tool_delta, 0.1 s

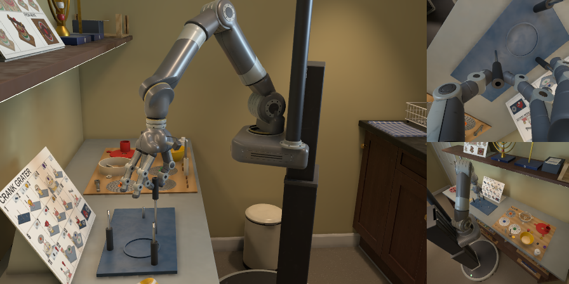R -169 477 1165, -3 100 -3, -68 -4 -74, 14, tips 0 -21 175, 30 95 176, 0 17 178, -30 95 176. Base. Camera 672, 1 28 96, 100 -3 0

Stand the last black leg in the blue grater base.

R500500500500500500486t500508497i500500500m500488495r500500500 B500500500
